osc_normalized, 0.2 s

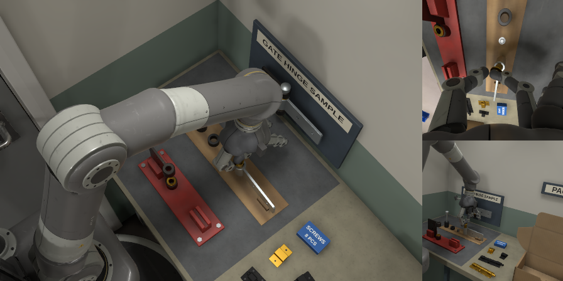R 499 -3 96, -13 0 -99, 99 -1 -13, 0, tips 0 -20 176, 30 125 157, 0 3 169, -30 125 157. Camera 157 -364 1227, 26 35 -90, 79 -61 -1

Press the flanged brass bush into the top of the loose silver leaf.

[0.000, 0.000, 0.000, 0.000, 0.000, 0.000, 0.53, 0.000, 0.000, 0.000, 0.000, 0.000, 0.000, 0.000, 0.048, 0.012, 0.000, 0.000, 0.000]
